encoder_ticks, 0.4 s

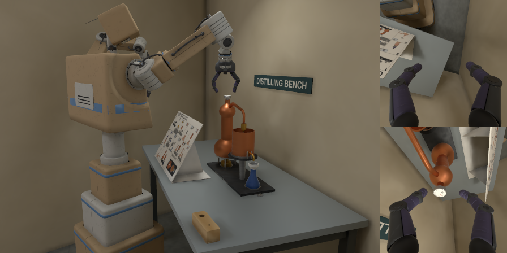R joints 136 38 -114 93 -71 29 19, 470 -257 410, 27 22 -94, -64 77 -1, 67, tips 0 -42 146, 0 41 147. L joints 140 38 -132 96 -78 35 44, 402 358 350, 1 0 -100, 6 100 0, 92, tips 0 55 146, 0 -54 146. Torso joints 498. Base. Camera -589 -1204 525, 65 74 -21, 75 -66 -1
3593,2476,750,3108,1235,2376,2264,67,0,-42,146,0,41,147,3640,2480,540,3139,1165,2447,2550,92,0,55,146,0,-54,146,498,0,0,2048

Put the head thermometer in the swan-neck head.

3721,2626,767,3399,1213,2399,2413,70,0,-43,146,0,43,147,3637,2479,540,3138,1167,2445,2551,92,0,55,146,0,-54,146,500,0,0,2048
